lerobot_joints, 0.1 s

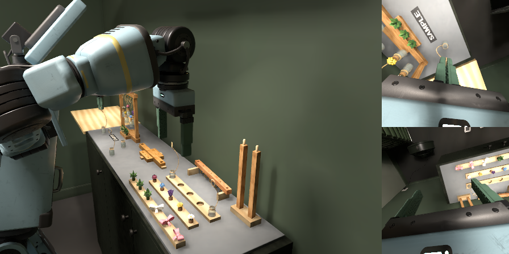R joints 24 115 5 99 118 -104 11, 310 -522 370, 0 0 -100, 1 100 0, 110. L joints 126 81 -112 78 -87 93 -135, 398 624 178, 0 -1 -100, -75 66 0, 3. Torso joints 502. Base. Camera 46 -1070 602, 47 83 -31, 87 -49 1
{"right_j1.pos": 24.2, "right_j2.pos": 115.0, "right_j3.pos": 5.4, "right_j4.pos": 99.0, "right_j5.pos": 118.2, "right_j6.pos": -103.6, "right_j7.pos": 11.2, "right_grip.pos": 100, "left_j1.pos": 125.9, "left_j2.pos": 81.3, "left_j3.pos": -111.7, "left_j4.pos": 78.4, "left_j5.pos": -86.7, "left_j6.pos": 93.3, "left_j7.pos": -135.1, "left_grip.pos": 2, "t1.pos": 502.3, "forward.pos": 0.0, "left.pos": 0.0, "turn_left.pos": 0.0}

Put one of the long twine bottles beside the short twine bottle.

{"right_j1.pos": 24.2, "right_j2.pos": 115.0, "right_j3.pos": 5.4, "right_j4.pos": 98.9, "right_j5.pos": 118.2, "right_j6.pos": -103.6, "right_j7.pos": 11.2, "right_grip.pos": 100, "left_j1.pos": 127.4, "left_j2.pos": 81.2, "left_j3.pos": -110.1, "left_j4.pos": 80.1, "left_j5.pos": -86.9, "left_j6.pos": 96.3, "left_j7.pos": -129.7, "left_grip.pos": 0, "t1.pos": 502.4, "forward.pos": 0.1, "left.pos": 0.0, "turn_left.pos": 0.0}
